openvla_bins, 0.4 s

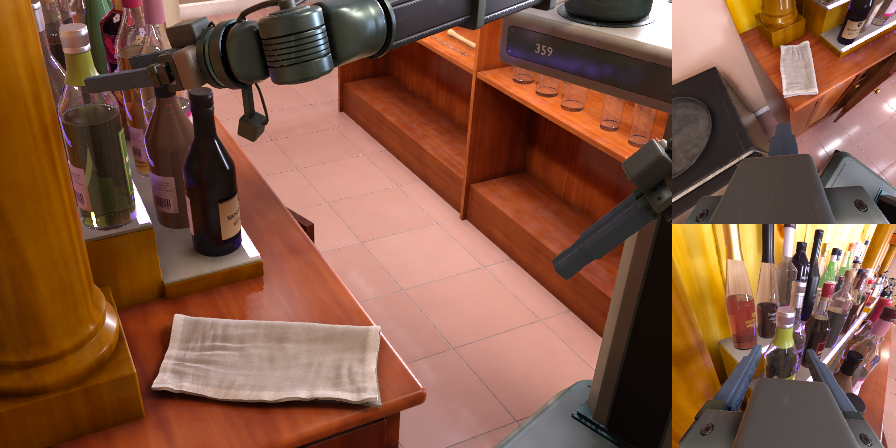R -245 -171 844, -87 1 50, 43 -48 77, 64. L 224 38 720, -65 62 44, 6 -53 84, 0. Camera 591, -1 -85 -53

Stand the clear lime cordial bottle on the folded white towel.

96 117 142 130 127 130 205 128 128 128 128 128 128 1
